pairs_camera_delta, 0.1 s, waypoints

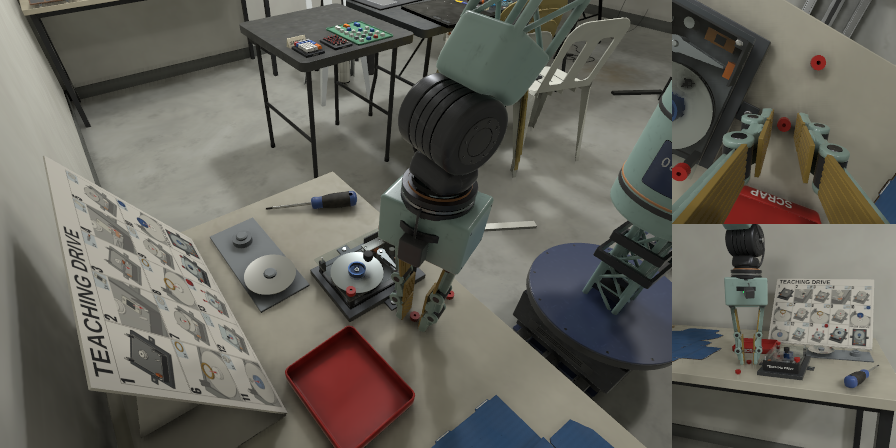R 132 141 656, 3 73 68, 80 39 -46, 28. Base. Camera 1360, -3 -73 -68

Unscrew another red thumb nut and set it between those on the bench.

position x=-1 y=-25 z=-18 rotation rx=+0.3 ry=+7.2 rz=+6.6 grip=+3 | base forward=+0 left=+0 turn_left=+0.0
